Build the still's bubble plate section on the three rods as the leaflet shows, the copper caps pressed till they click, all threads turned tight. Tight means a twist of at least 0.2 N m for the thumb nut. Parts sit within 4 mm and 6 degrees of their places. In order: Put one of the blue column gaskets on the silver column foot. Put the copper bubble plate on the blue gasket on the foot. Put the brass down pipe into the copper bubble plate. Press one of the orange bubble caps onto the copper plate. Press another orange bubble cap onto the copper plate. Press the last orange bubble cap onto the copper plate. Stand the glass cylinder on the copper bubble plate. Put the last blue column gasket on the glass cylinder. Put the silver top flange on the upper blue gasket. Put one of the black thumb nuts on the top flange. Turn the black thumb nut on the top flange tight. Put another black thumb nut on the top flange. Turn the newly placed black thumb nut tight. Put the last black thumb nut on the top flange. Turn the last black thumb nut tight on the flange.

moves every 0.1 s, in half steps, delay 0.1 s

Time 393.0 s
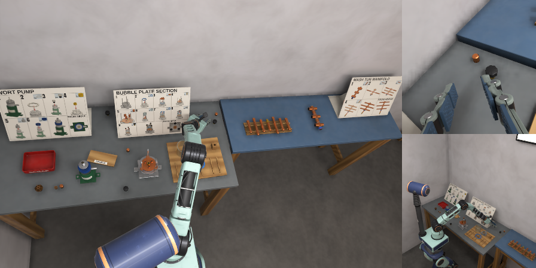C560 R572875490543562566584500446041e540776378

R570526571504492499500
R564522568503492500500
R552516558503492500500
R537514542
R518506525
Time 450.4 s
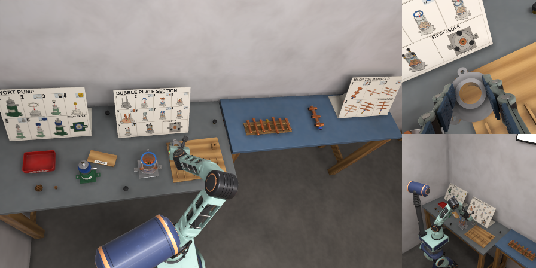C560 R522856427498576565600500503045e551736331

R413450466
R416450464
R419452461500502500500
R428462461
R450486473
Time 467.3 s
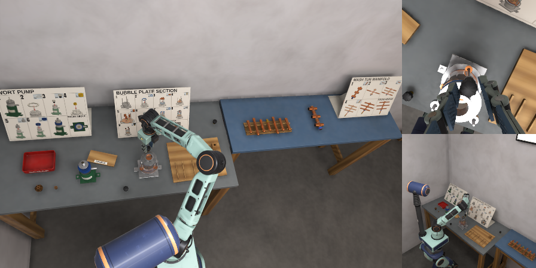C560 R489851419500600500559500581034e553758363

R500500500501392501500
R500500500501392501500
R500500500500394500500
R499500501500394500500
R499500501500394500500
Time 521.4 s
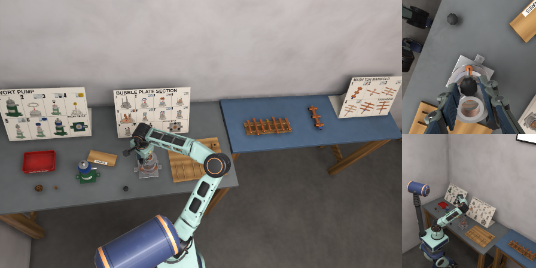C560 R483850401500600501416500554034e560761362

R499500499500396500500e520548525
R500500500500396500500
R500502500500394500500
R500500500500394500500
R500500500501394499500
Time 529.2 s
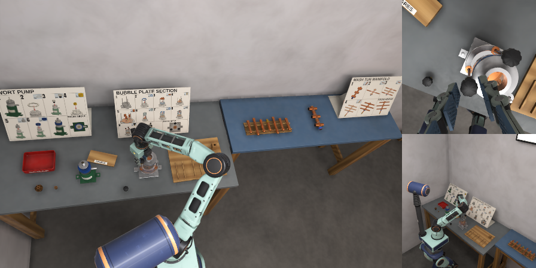C560 R483850401500600500549500587033e561763363

R499500499500396500500
R499500499500394500500e515544524
R499502501500396500500
R499502501500394500500
R500500500500396500500
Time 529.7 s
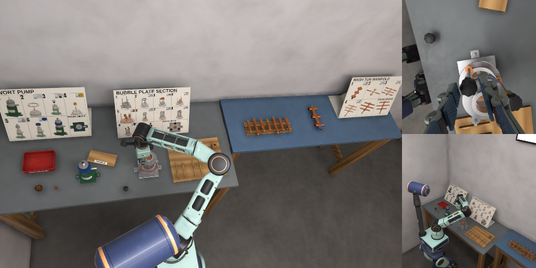C560 R483851401500600500463500593033e564773368

R500500500500396500500e508540517
R500500500501394499500
R500500500501396499500e504538516
R499500499500396500500
R500500500500394500500
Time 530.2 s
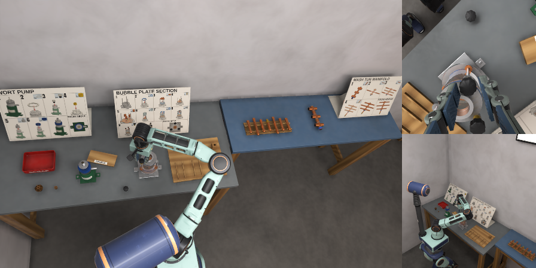C560 R483850401500600501402500519033e566783372

R500500500500394500500e501534513
R500502500499404499500
R499500501500426500500
R500500500501452499500
R501500499501478499500
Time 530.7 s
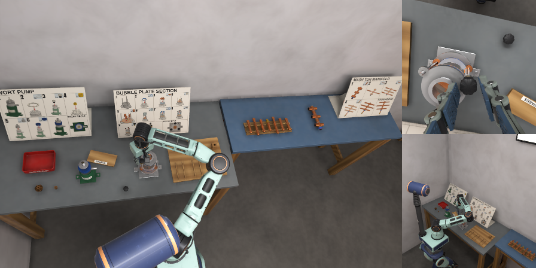C560 R482851401500600500423500436033e567791375

hold
hold
R500500500500502500482
hold
hold
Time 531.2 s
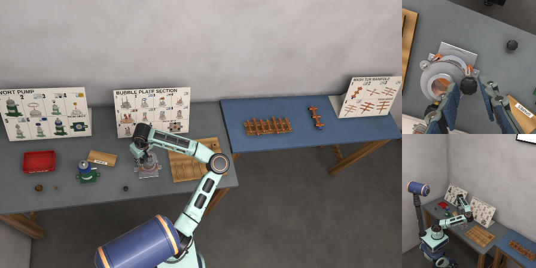C560 R483851401500600501430501429030e567791375

hold
hold
hold
hold
hold
R500502500500516500500e499504501
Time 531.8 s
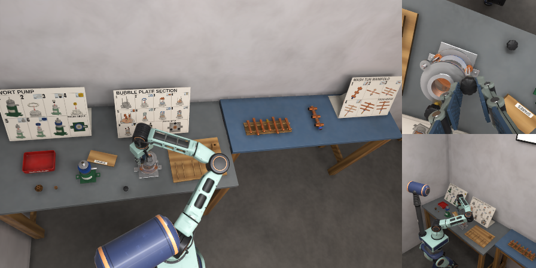C560 R483851401500600501430501429025e567791375

R500502500500536500500
R500502500499566501500
R500502500499592501500
R499502499500604500500e499470490
R499502499500608500500
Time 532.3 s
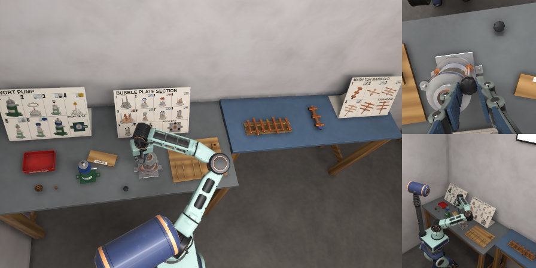C560 R483851401500600501402500479025e567787374

R499504499499608501500
R499504499499608501500e498468486
R497504497499608501500
R496504498500608500500e493464484
R496504498501608501500
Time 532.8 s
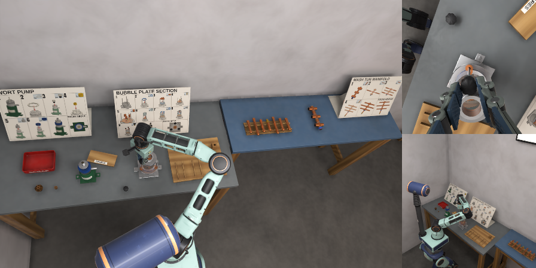C560 R483851401501600500431500573025e565778370

R496504498501608501500e492464483
R494504500501608501500
R496504501501610501500
R496504501501608501500
R496504501501608501500e482460478
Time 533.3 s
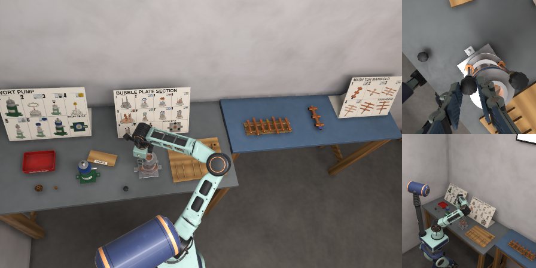C560 R483851401501600500526500596025e562767365

R496504501501608501500
R496504501500608500500
R497504503500608500500
R497504503501610499500e468462475
R498504504501608499500
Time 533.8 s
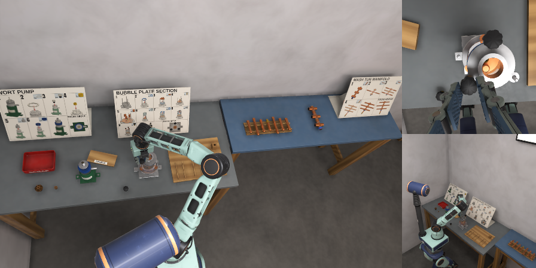C560 R483851400500600500596500527025e556755358

R498504504501608499500
R498504504501608499500
R500504503501606499500
R501504504501608499500e462474478
R501504504500610497500
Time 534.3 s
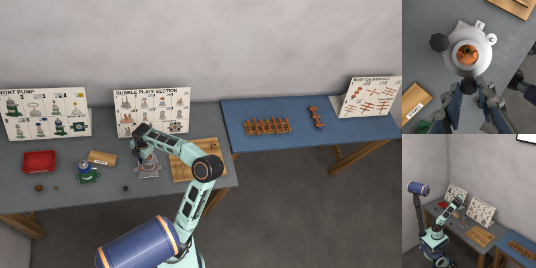C560 R482851400499600500573501432025e546745351

R501504504499608499500
R503504503499610499500
R503504503499610499500
R503504503499600499500
R503504500499562499500
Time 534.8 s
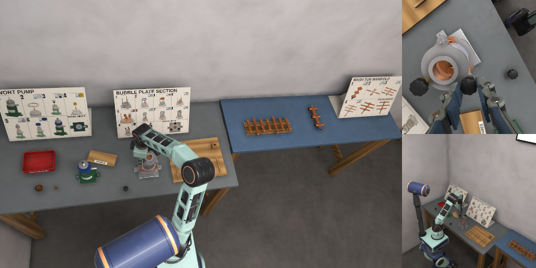C560 R482851401499600501480501402025e536739344

hold
R503504500499502499500
hold
R500500500500500500500
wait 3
R500500500500498500510
R500500500500500500508
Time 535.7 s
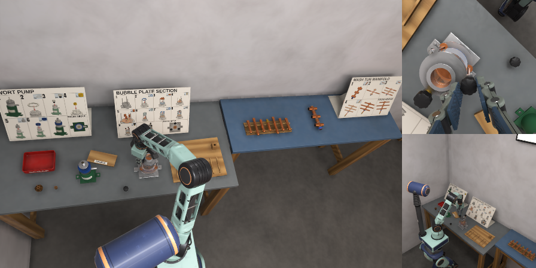C560 R482851401499600501462501408025e534738342

R500500500500500500500
hold
R500500500500498500500
R501502501499488499500
R503502500499472499500
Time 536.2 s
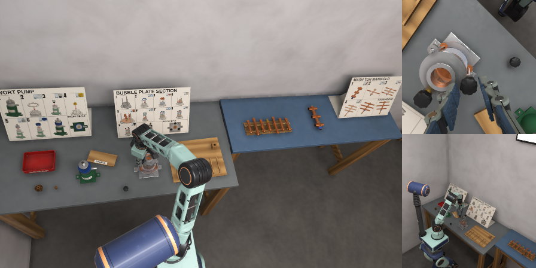C560 R482850401499600501462501407034e534738342

R503502500499442499500
R501500499500414500500
R499500501500400500500
R499500499500396500500e536520524
R500500500500394500500
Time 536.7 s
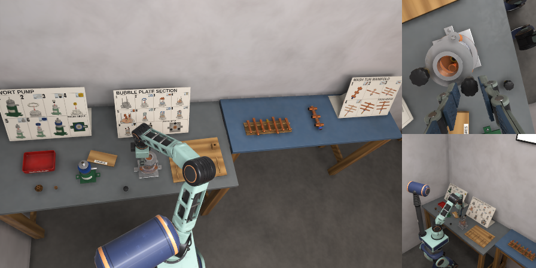C560 R483851401500600500523500403034e538740346

R501500501500394500500
R500502500500396500500
R499502499500394500500
R499500499500396500500
R500500500500396500500e537538528
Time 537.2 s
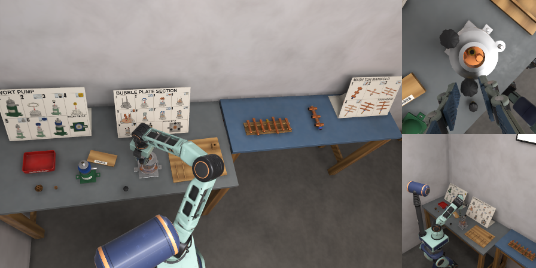C560 R483851401500600501594500467034e548747352

R500500500500394500500
R500500500500396500500
R500500500500396500500
R500502500500394500500
R500502500500394500500e527548529
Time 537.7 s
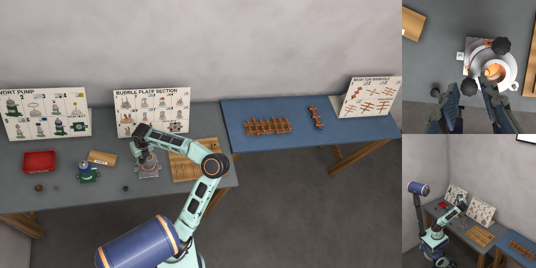C560 R483851401500600501579499561033e557757359

R500500500499394499500
R500500500499396499500
R499500501500394500500
R500500500500396500500
R500500500500396500500e515546522
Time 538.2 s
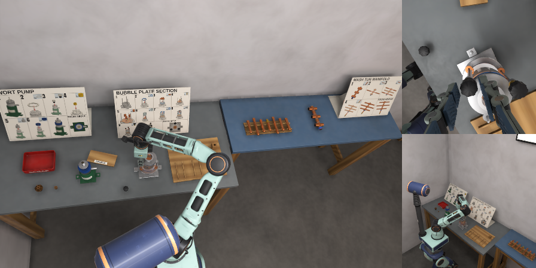C560 R483851401500600501491499600034e563768366

R500500500500396500500
R500502500500396500500
R500500500500396500500
R499500499500394500500e505540517
R500500500501394499500
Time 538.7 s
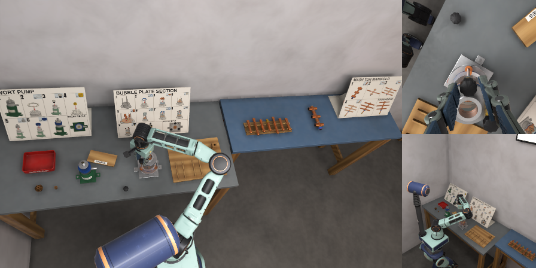C560 R483851401500600500412499547033e566779371

R500502500501394499500
R500500500499396499500e500536514
R499500501499398499500
R500502500500416500500
R500500500500440500500
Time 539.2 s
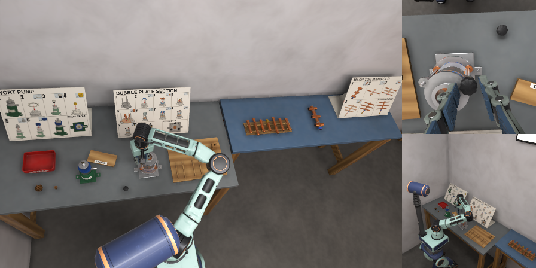C560 R483851401500600500412500452034e567789375

R500500500500468500500
R499500499500488500500
hold
R500500500
R500500500500502500482
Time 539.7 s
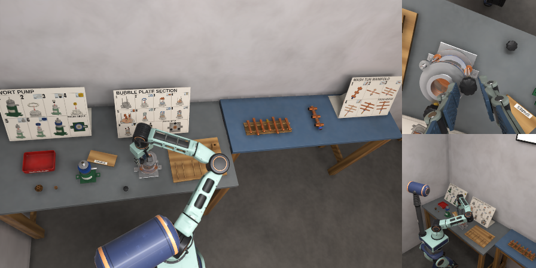C560 R483851401500600500430500428034e567791375

R500500500
hold
hold
hold
hold
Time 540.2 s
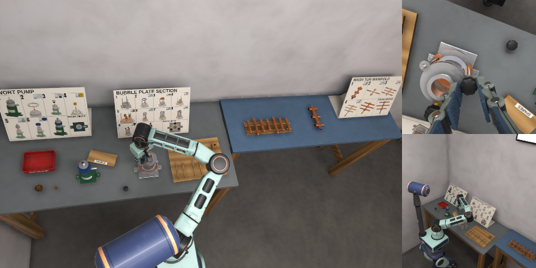C560 R483851401500600500430500429026e567791375

hold
hold
R500502500500516500500e499502501
R500502500500536500500
R500502500500566500500
R499502499500594500500e497474491
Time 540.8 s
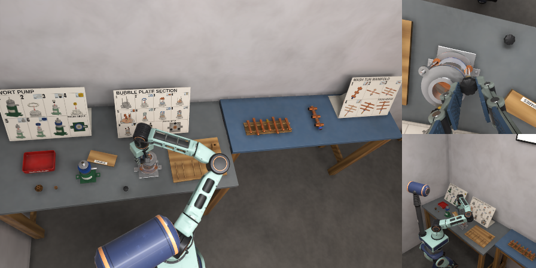C560 R483851401500600500417500444025e567791375

R499502499500606500500
R499502499500606500500
R499502499500608500500e495466489
R499504499500610500500
R497504500500608500500
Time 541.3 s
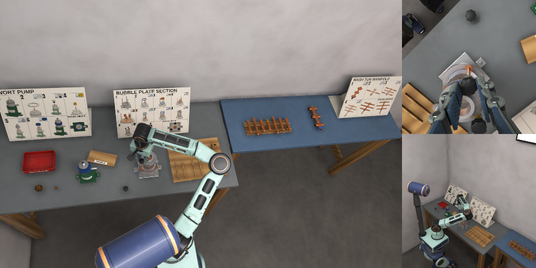C560 R483851401500600501408500539025e566782372

R496504498499608501500e491464484
R496504498499606501500
R496504498500608500500
R494504500500608500500e485462484
R496504501500608500500
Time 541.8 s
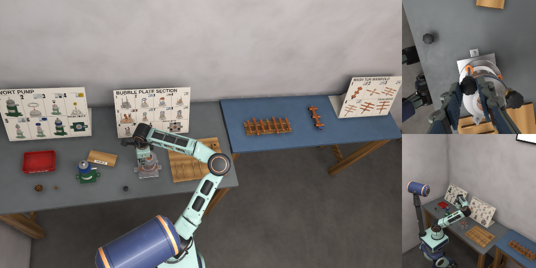C560 R483851401500600501486499599025e564770367

R496504501500608500500
R496504501500608500500
R496504501500608500500e478462480
R497504503500608500500
R497504503500610500500
